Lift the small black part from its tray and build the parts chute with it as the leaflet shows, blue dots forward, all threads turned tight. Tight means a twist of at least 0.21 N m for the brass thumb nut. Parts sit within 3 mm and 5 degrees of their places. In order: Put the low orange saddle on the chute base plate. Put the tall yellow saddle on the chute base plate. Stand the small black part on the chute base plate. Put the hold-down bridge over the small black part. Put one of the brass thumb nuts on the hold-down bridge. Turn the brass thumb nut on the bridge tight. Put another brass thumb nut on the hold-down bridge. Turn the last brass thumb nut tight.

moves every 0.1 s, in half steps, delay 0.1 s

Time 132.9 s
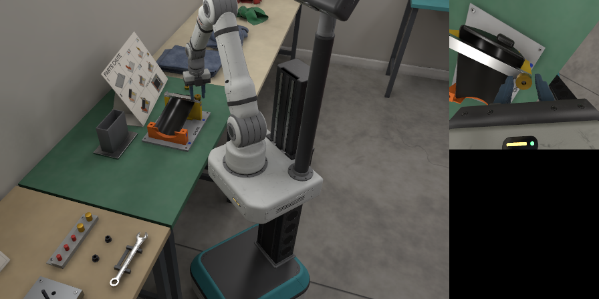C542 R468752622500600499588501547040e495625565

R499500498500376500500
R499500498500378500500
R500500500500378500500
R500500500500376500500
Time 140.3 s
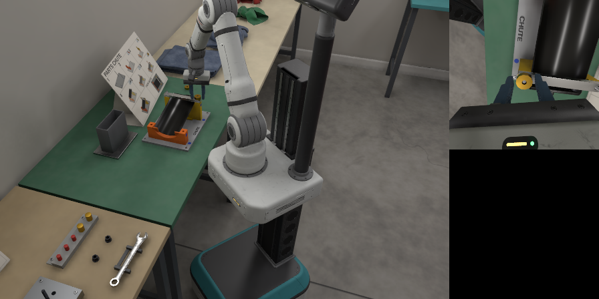C542 R468752622500600499400500492039e495625565

hold
hold
hold
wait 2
R500500500500546500500
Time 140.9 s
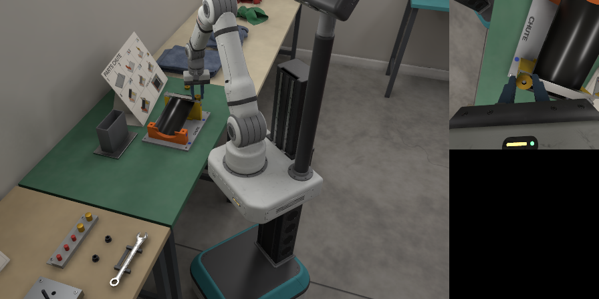C542 R468752622500600499401500487029e495625565

R500500500500592500500
R500500500500612500500
R500500500500614500500
R500500500500614500500
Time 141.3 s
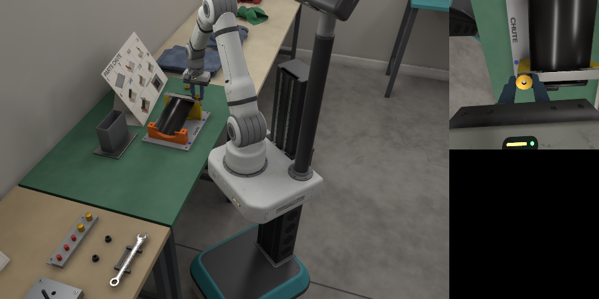C542 R468752622500600499412500548029e495625566

R500500500500614500500
R500500500500614500500
R500500500500614500500
R500500500500614500500
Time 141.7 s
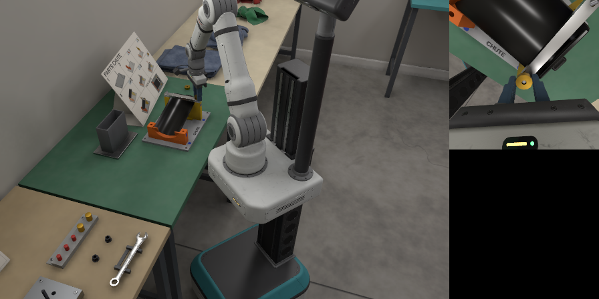C542 R468752622500600499466501594029e495625566

R500500500500614500500
R500500500500612500500
R500500500500612500500
R500500500500614500500
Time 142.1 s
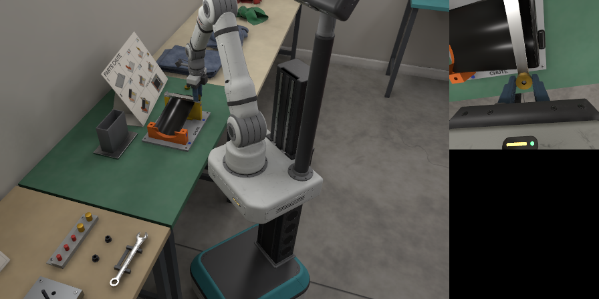C542 R468752622500600499555501583029e495625565

R500500500500614500500
R500500500500614500500
R500500500500614500500
R500500500500614500500
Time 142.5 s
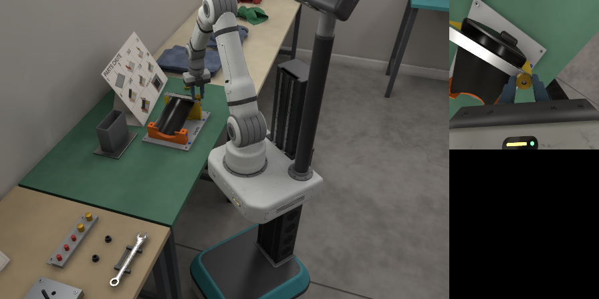C542 R468752622500600500599500515029e495625565

R500500500500614500500
R500500500500614500500
R500500500500614500500
R500500500500614500500
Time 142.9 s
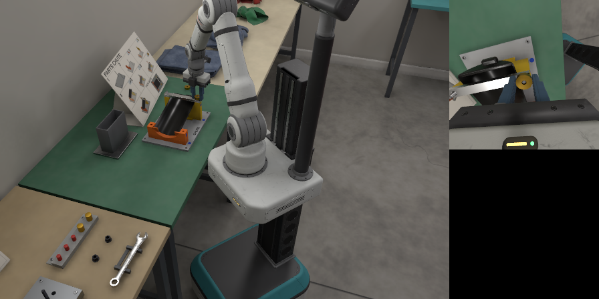C542 R468752622500600500578500437029e495625565

R500500500500614500500
R500500500500612500500
R500500500500606500500
R500500500500570500500
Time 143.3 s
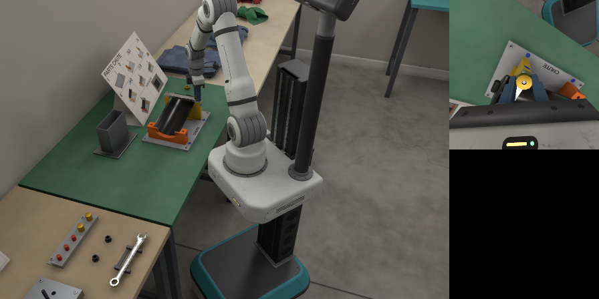C542 R468752622500600499508499400028e495626566

hold
hold
hold
R500500500500548500500
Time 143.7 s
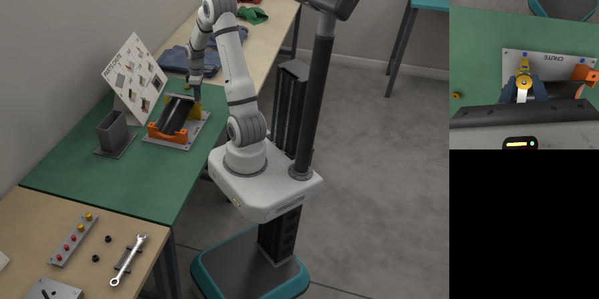C542 R468752622500600499487499401029e495626566

R500500500500586500500
R500500500500566500500
R500500500500526500500
hold
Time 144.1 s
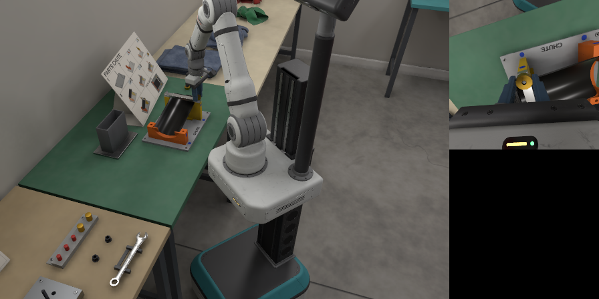C542 R468752622500600499449499414028e495626566

hold
R500500500500544500500
R500500500500580500500
R500500500500564500500
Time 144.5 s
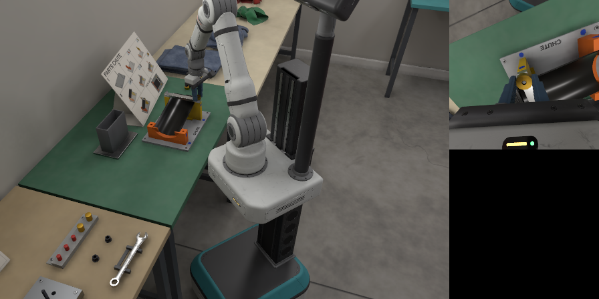C542 R468752622500600499432499427029e495626566

hold
hold
hold
R500500500500502500513
hold
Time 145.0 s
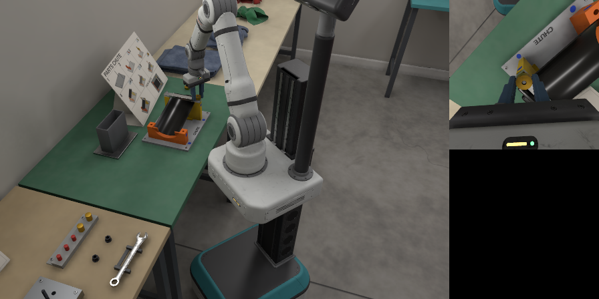C542 R468752622500600499419499441029e495626566

hold
hold
hold
hold
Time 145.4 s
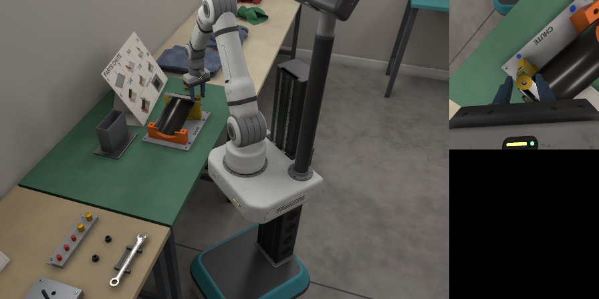C542 R468752622500600499419499442042e495626566

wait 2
R500484500
R499468503500498500511
R497462511500488500500
R493466522500474500500
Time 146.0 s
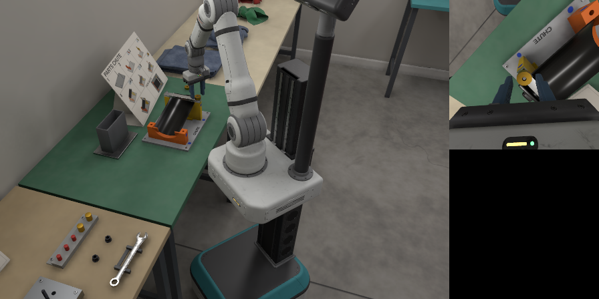C542 R468748622500600499420499441042e495624564

R487470541500452500500
R483472554500430500500
R481478567500418500500
R478484575500416500500
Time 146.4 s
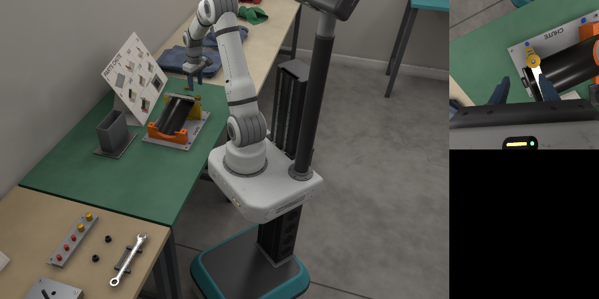C542 R465741631500600499449499414053e495625565

R478492579500416500500
R478500582500414500500
R479510584500414500500
R479520584500414500500
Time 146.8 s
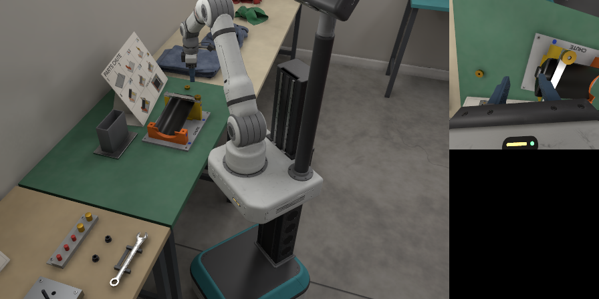C542 R461740648500600499509499400053e492632575

R479528581501416502500
R480536578501416502500
R481542576501414502500
R482548573502414499500
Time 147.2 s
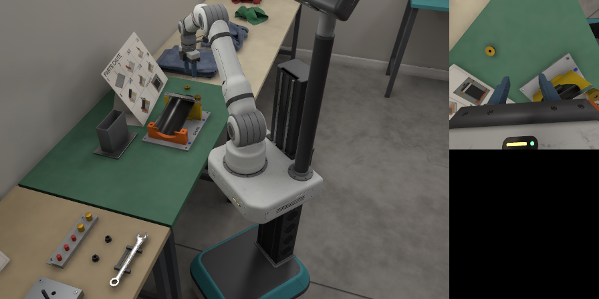C542 R456748668499600499571499430053e488650591

R484552567502416499500
R483554561501416502500
R482556555501414502500
R483556550501414502500
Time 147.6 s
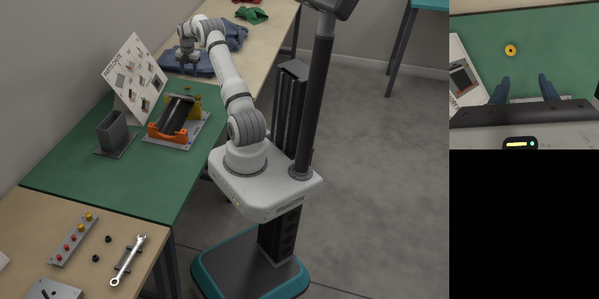C542 R453757680499600499597500477053e485663599

R484552542502416499500
R486548537502418499500
R485544528501434502500
R490536519501454502500
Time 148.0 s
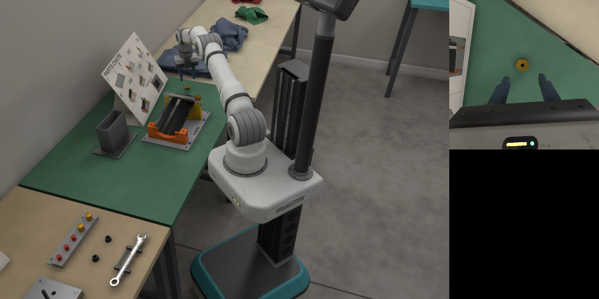C542 R450769689500600499591501541053e483685607

R494520510500476500500
R496506502500490500500
hold
hold
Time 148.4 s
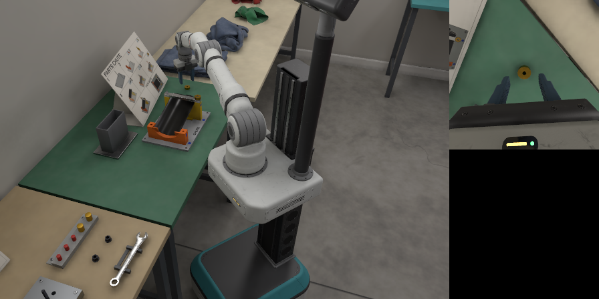C542 R449772690499600499586501551053e482689608

R501512502
R501526502
R500538500
R499540498
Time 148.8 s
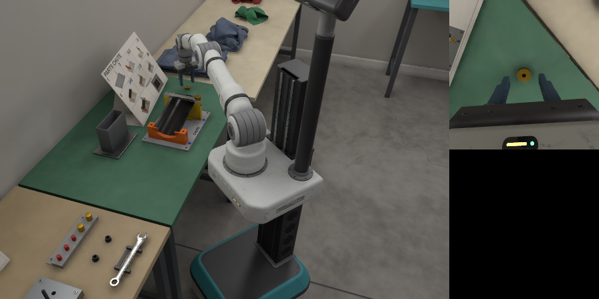C542 R449777691499600499586501551053e482692608

R499534498
R500526500
R500512500
hold
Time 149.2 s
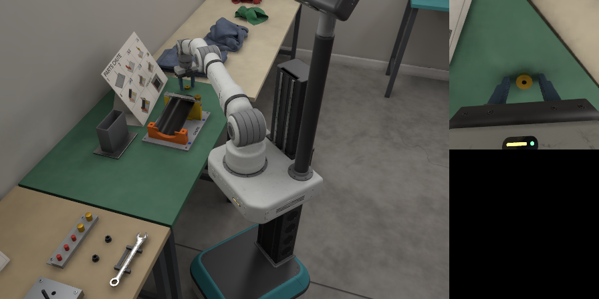C542 R449782690499600499586501551053e482696609

R500500500
R500500500500500500460
R500500500500500500460
R500500500500500500460
R500500500500500500460
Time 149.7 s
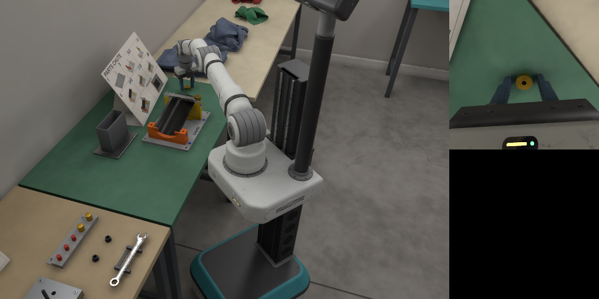C542 R449782690499600499586501551044e482696609

R500500500500500500461
hold
hold
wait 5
R500484500
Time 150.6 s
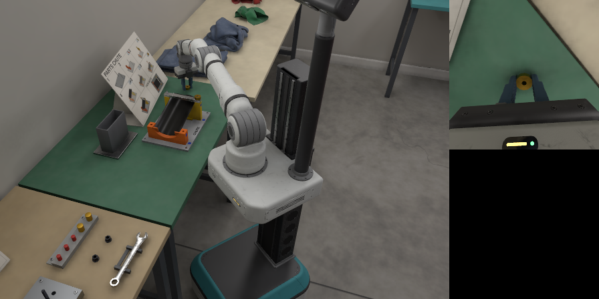C542 R449782691499600499586501551027e482696609

R500466496500496500500
R498450488500472500500
R494444476500444500500
R493442470500424500500
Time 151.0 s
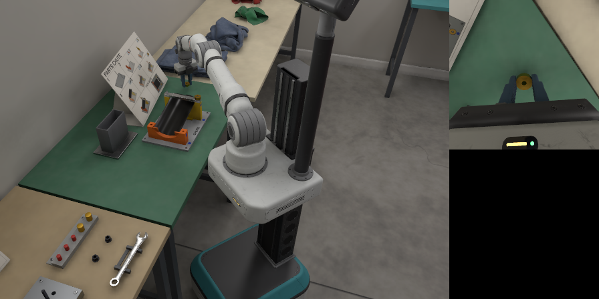C542 R448774688499600499574501567027e482686607

R494442467500416500500
R495442464500412500500
R493440461500412500500
R492440459500412500500
